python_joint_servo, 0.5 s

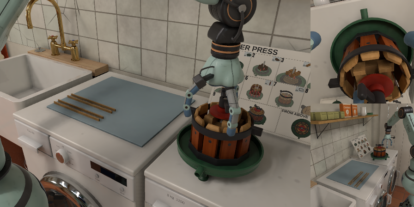R joints 44 28 91 4 57 -97, 383 -371 204, 1 0 -100, 64 77 0, 119, tips 0 -67 147, 58 34 147, -62 28 147. Torso joints 313. Base. Camera -162 -547 523, 74 48 -46, 55 -84 1
arm.servo_j([0.774, 0.489, 1.589, 0.075, 0.999, -1.687])
arm.gripper.move(0.119)
arm.move_thumb(0.000, -0.067, 0.147)
arm.move_index(0.058, 0.034, 0.147)
arm.move_middle(-0.062, 0.028, 0.147)
torso.move(0.313)
base.move(0.000, 0.000, 0.000)

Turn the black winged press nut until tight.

arm.servo_j([0.663, 0.452, 1.647, 0.062, 0.978, -1.643])
arm.gripper.move(0.117)
arm.move_index(0.058, 0.033, 0.147)
arm.move_middle(-0.060, 0.026, 0.147)
